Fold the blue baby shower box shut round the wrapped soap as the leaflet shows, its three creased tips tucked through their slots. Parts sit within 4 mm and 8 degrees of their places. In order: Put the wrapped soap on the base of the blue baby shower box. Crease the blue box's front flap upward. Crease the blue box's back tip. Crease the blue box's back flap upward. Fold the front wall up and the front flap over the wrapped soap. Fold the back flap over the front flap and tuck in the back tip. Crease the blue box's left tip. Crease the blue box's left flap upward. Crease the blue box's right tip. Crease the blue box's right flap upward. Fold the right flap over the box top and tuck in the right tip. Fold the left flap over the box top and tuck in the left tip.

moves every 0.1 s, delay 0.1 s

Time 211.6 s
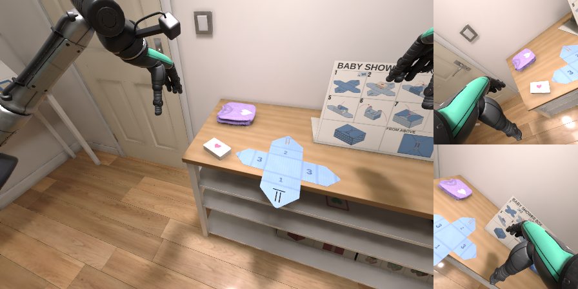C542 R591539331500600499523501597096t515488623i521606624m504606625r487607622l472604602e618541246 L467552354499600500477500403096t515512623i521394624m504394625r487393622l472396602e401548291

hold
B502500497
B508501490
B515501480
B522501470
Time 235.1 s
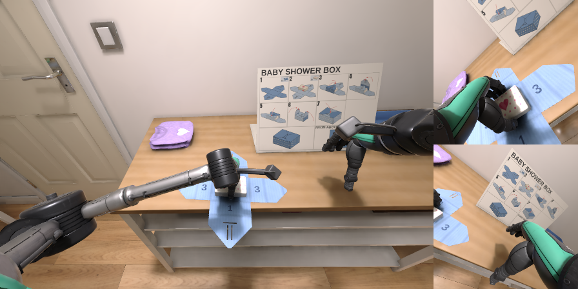C542 R569581320500600500508500600096t515488623i521606624m504606625r487607622l472604602e618565234 L507614330500600500489500401059t515494624i521420626m504420626r487421622l472410609e422580288

Lt500501500i500499500m500499500r500498500l500499499
Lt500502500i500498500m500498500r500498500l500498499
L500500500t500502500i500498500m500497500r500497500l500496499
Lt500505500i500493500m500493500r500493500l499493498
Lt500509500i500487500m500487500r500486500l500492497
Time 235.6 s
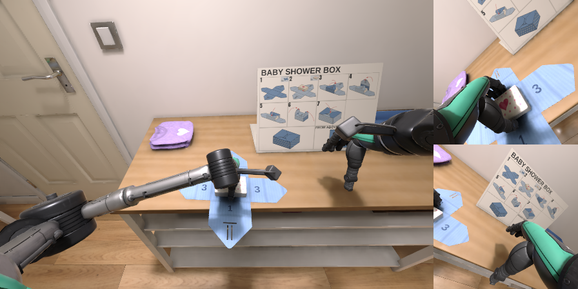C542 R569581320500600500508500600096t515488623i521606624m504606625r487607622l472604602e617565234 L507614330500600500489500401064t515496624i521417626m504417626r487418622l473408608e422580288

Li500488500m500488500r500487500l500493497
Lt500502500l500495498
Ll499499500
Ll500502501
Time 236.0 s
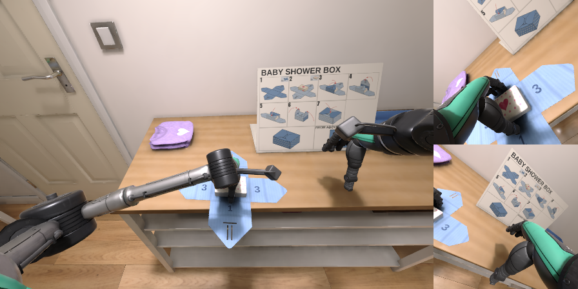C542 R569581320500600500508500600096t515488623i521606624m504606625r487607622l472604602e617565234 L507614330500600500489500401085t515504624i521404626m504404626r487404622l473401605e422580288

hold
hold
L499493500
L499486500
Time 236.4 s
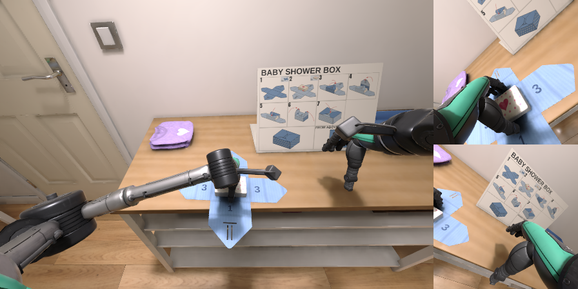C542 R569581320500600500508500600096t515488623i521606624m504606625r487607622l472604602e617565234 L507614330500600500489500401084t515503624i521404626m504404626r487403622l472403606e422580288

L500476500
L500471499
L500474499
L500481500500501500500
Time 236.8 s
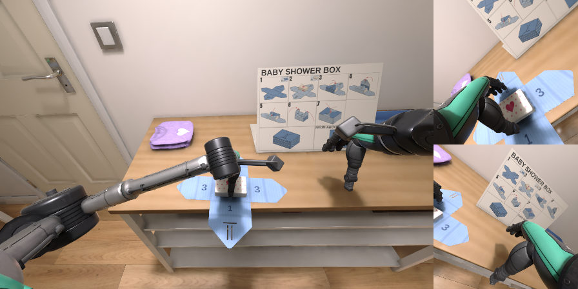C542 R569581320500600500508500600096t515488623i521606624m504606625r487607622l472604602e618565234 L507605330500600500489500401084t515503624i521404626m504404626r487403622l472403606e423578290

L500490500
hold
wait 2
Rm500499500
Ri498500500m500485500r500492501l500498501
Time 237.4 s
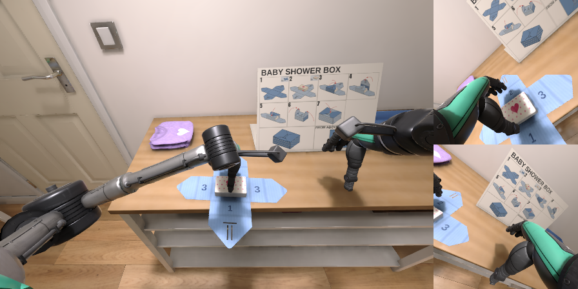C542 R569581320500600500508500600096t515488623i521606624m504606625r487607622l472604602e617565234 L507600330500600500488500401084t515503624i521404626m504404626r487403622l472403606e424577291

Ri496500500m500453485r500462496l502480507
Ri495500500m501446465r502438471l505449498
Rm502461454r502449450l507439471
Ri498500500m502484466r503477453l505461452
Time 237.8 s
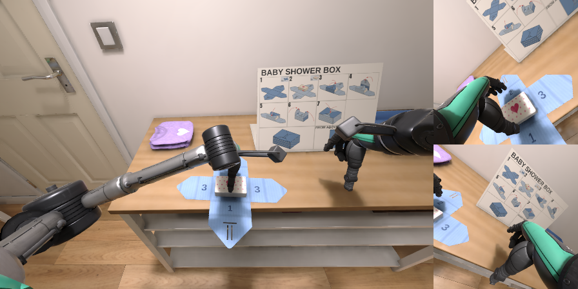C542 R569581320500600500508500600073t515488623i516604624m505548590r489544592l477550598e617565234 L507600330500600500488500401084t515503624i521404626m504404626r487403622l472403606e424577291

Rl502488465
Rl500501484
Rr500500498
Rr500500499l500501497 Lt505497501i500497499
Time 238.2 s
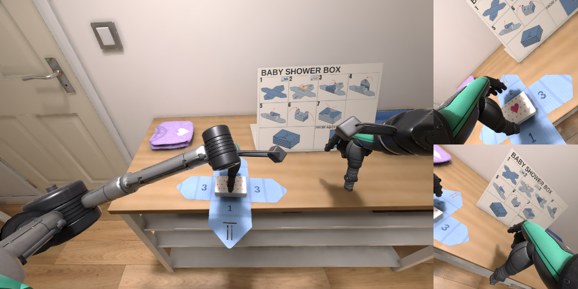C542 R569581320500600500508500600072t515488623i515606624m506543575r490540567l479539561e617565234 L507600330500600500488500401084t515503624i521404626m504404626r487403622l472403606e424577291

Lt532478500i501489497m500491500r500496499
Lt554452487i503469486m500470495r499485496l497495498
Lt550429468i505461476m500460489r497469490l493485491
Lt515422455m500458479r496462481l490479484
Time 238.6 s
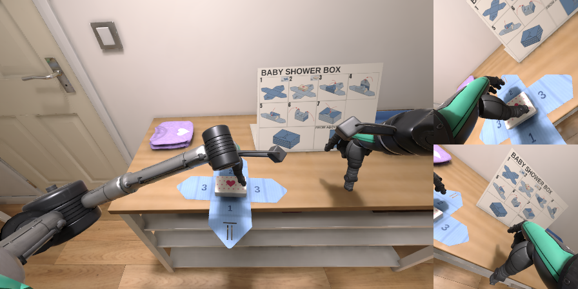C542 R569581320500600500508500600072t515488623i515606624m506543575r490540566l478539560e617565234 L507600330500600500488500401068t572456612i524373612m504374621r486385618l469397603e424577291

Lt485440462r497475485l491481483
Lt478468481i501493493m501488489l495490490
Lt489491496i499499500m501498498
Lt497506506i493521517m500520514r500508506l499500499
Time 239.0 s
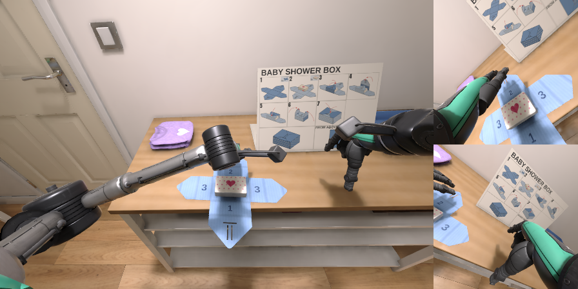C542 R569581320500600500508500600072t515488623i515606624m506543575r490540566l478539560e618565234 L507600330500600500488500401030t559398575i527358599m504349604r483361603l461380589e424577291

Lt495521512i490554529m499573519r502545518l502521513
Lt485534511i493579522m501599484r505586498l510561511
Lt473542501i498566507m502576454r506583460l515576480
Lt471537493i500537498m503531456r504547451l511551458
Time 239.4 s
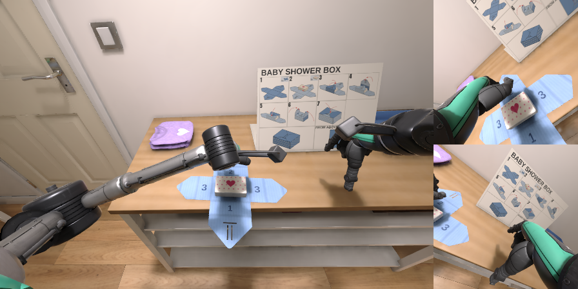C542 R569581320500600500508500600072t515488623i515606624m506543575r490540566l478539560e617565234 L507600330500600500488500401000t542431588i516436628m505451595r488449600l469444598e424577291

Lt481524495i500512498l508517463
Lt492510497i500506498m500501494
Lt498503498r500500494l501500495
Rt500505501i500495501 L499500500500501499500t497502498
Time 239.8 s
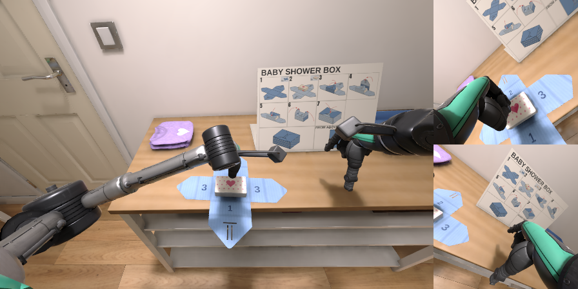C542 R569581320500600500508500600072t515488623i515606624m506543575r490540566l478539560e618565234 L507600330500600500488500401000t524454582i517450625m506456575r490461571l477461561e424577291

Rt500511502i500489502 L497499499501503499500i500502500e491496499
Rt500512501i500488501 L493500498502507498500
Rt500511499i500487494 L489500497503511496500i500501500
R499500499t500510493i500489489 L486500496504513494500
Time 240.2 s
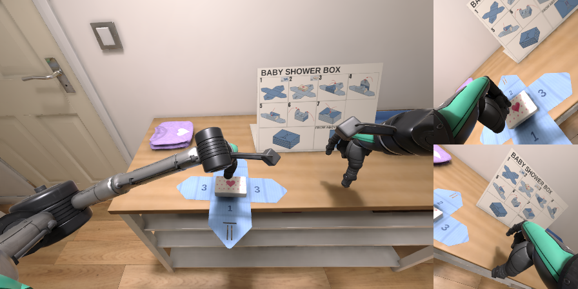C542 R569581320500600500508500600053t515500625i515592625m506543575r490540566l478539560e617565234 L505600329502600502481502402000t521456581i517453624m506456575r490460566l477461560e420576290

R497500499t500511487i501488483 L485500496505515494500
R491503498501499499500t501511484i500496492 L484500496505516494500
R481507497503498498500t500504491i500496494 L484500496505516494500
R469512495504497498500t499501498i499500500 L484500496505516494500
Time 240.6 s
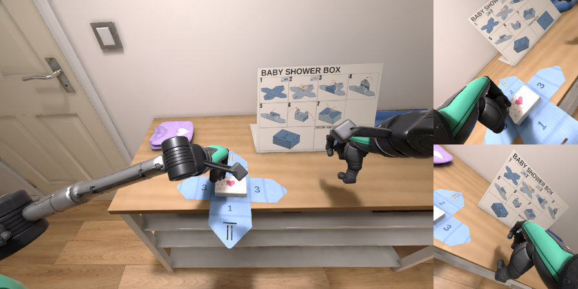C542 R565583319501600502507498600031t516515609i516579610m506543575r490540566l478539560e617566234 L499600328513599508458512410000t521456581i517453624m506456575r490460566l477461560e400570280

R458516492504496497500t499503500i500496498m500500499r500500499l501500499 L484500496504516494500
R452519491505495496500t500502498i500499499l501500500 L484500496504517494500
R450519490506494496500t500504499i500497500 L484501497505517493500
R451519489506494497500t501500498i500501499 L486502496505516493500
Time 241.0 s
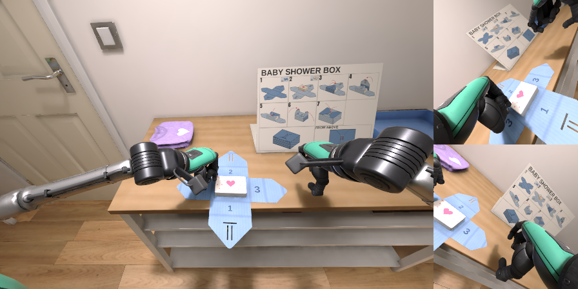C542 R549589316505600508501492600028t515517608i516576608m506543574r490540566l479539559e612571238 L493600326522597510441521422000t521456581i517452624m506456575r490460566l477461560e390562273

R453518487506495498500m500500501 L488503495504516494500
R457518484507495499500e483516507 L490504495504517494500
R460517482508495500500 L491506495504517494500
R464515482507495500500 L493506494504516494500
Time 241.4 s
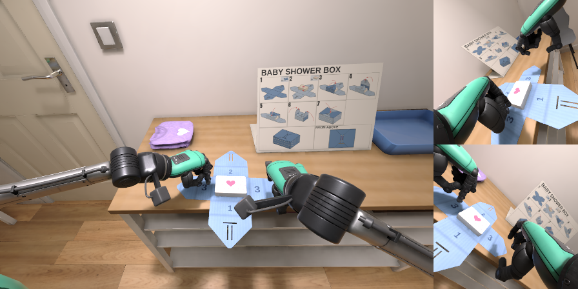C542 R528598309507598520492481598029t516516607i516577607m506543575r490540566l479539559e602581243 L488602323534594509425533442000t521456581i517452624m506456575r490460566l477461560e381549265

R468513483506495501500 L494505494504514494500
R471512484506496501500 L494505496504513495500
R473513483507497501500 L495506496503513495500
R475513482507497501500 L495505495504514494500
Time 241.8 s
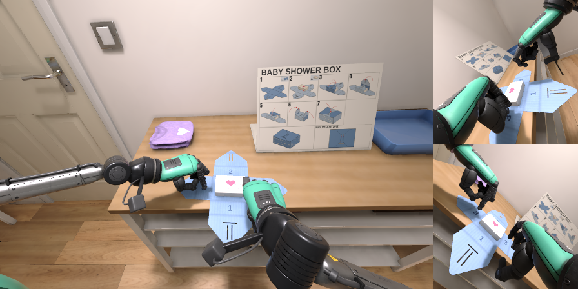C542 R515603302505595530486471595029t516516607i516577607m506543575r490540566l479539559e596587242 L486604322542590507418541459000t521456581i517452624m506456575r490460566l477461560e380547264

R476515480508498501500e490511494 L495505494504515494500
R477516479509499501500 L494505494505516493500
R480517480509499501500 L494506495505517493500
R484517484508499501500 L494506495505517493500
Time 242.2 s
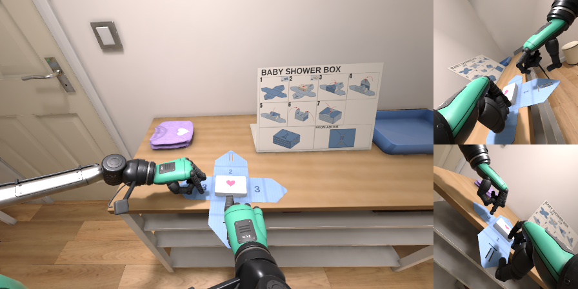C542 R506608295503592540485461591029t516516607i516577607m506543575r490540566l479539559e592591240 L484607319550587504416549478000t521456581i517452624m506456575r490460566l477461560e380550263

R490514490506499501500 L494506495505516494500
R495510495504499501500 L494506495505515494500
R498506498 L495505496503512496500
R499503499501500500500 L497503497502508497500
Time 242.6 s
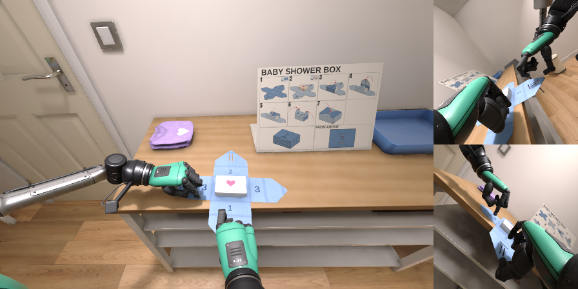C542 R502614291501588547484453587029t516516607i516577607m506543575r490540566l479539559e591594236 L481609317558582497418558501000t521456581i517452624m506456575r490460566l477461560e382556263

L498502498501505499500
L499501499
hold
L500500500500500500500
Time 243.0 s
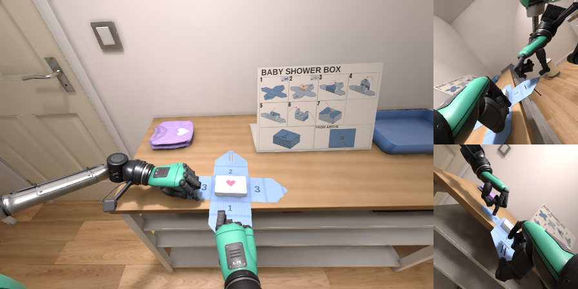C542 R502614291501588548484453587029t516516607i516577607m506543575r490540566l479539559e590594235 L481610317558581495419559507000t521456581i517452624m506456575r490460566l477461560e384559264

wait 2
R501503500 L507501499
R501507500 L516503498
R501511500 L524506497
R502513500e503498499 L526507497
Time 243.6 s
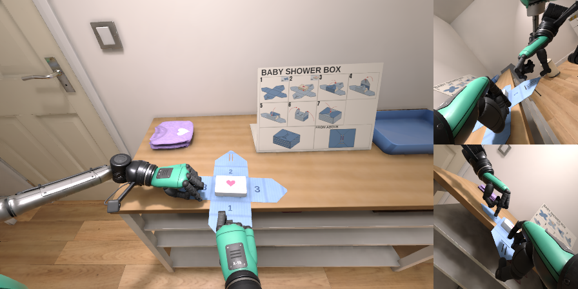C542 R502615291501588548484453587029t516516607i516577607m506543575r490540566l479539559e591594235 L484611316558581495419559507000t521456581i517452624m506456575r490460566l477461560e385561264

R502511504 L521508497
R501505510 L513508499
R501501512 L506507499
R501500512
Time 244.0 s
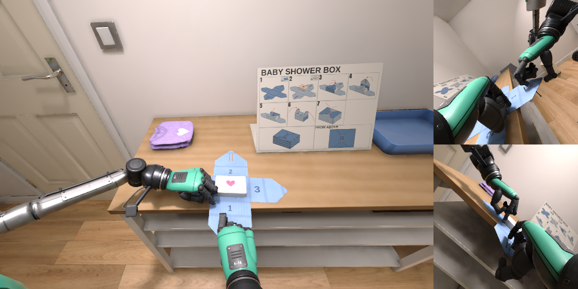C542 R503620293501588548484453587029t516516607i516577607m506543575r490540566l479539559e591593235 L492614315558581495419559507000t521456581i517452624m506456575r490460566l477461560e389567267

R501500509
hold
hold
hold
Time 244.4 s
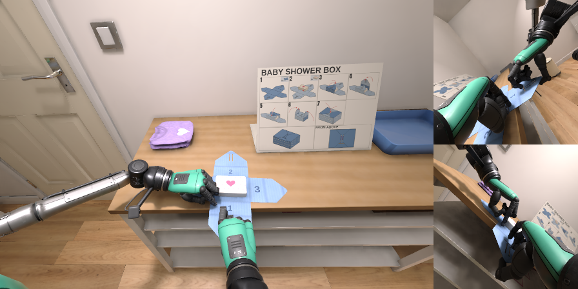C542 R503620297501588548484453587029t516516607i516577607m506543575r490540566l479539559e591593236 L493615315558581495419559507000t521456581i517452624m506456575r490460566l477461560e389568267

L500500500
L500501500
hold
L501502500
hold
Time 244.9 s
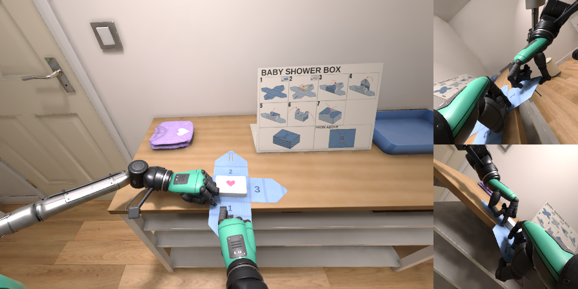C542 R503620297501588548484453587029t516516607i516577607m506543575r490540566l479539559e591593236 L493616315558581495419559507000t521456581i517452624m506456575r490460566l477461560e389568267

L501502500
hold
L501502500
Li500499500
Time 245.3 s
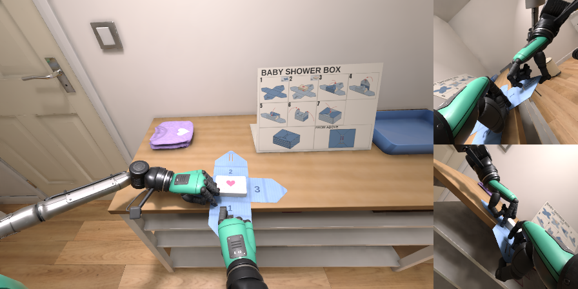C542 R503620297501588548484453587029t516516607i516577607m506543575r490540566l479539559e591593236 L493616315559581495419559507000t521456581i517452624m506456575r490460566l477461560e390569267

hold
hold
R500497500 Li499497501
R500493500 L500502500i499497501
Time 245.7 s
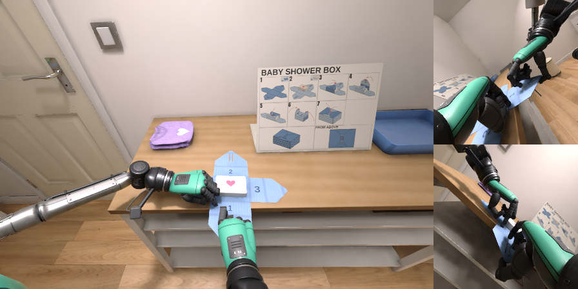C542 R503620297501588548484453587029t516516607i516577607m506543575r490540566l479539559e591593236 L493616316559581495419559507000t521456581i517452624m506456575r490460566l477461560e390569267

R500487500
R500482501499501500500
R501478505495503499500e493498513
R501476510491504499500
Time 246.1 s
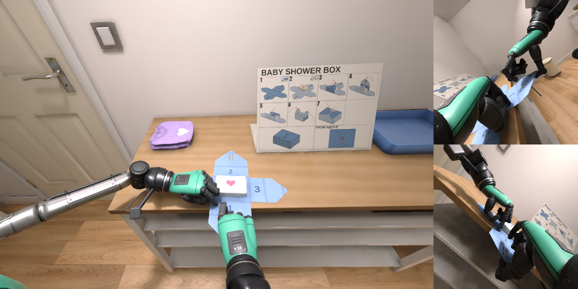C542 R503613298503589545486455588029t516516607i516577607m506543575r490540566l479539559e590593239 L493617316559581495419559507000t521456581i517450625m506456575r490460566l477461560e390569267

R501476514488505499500
R502479517487506499500t499500500
R503483519487506499500 Li500500499
R503486519489505499500
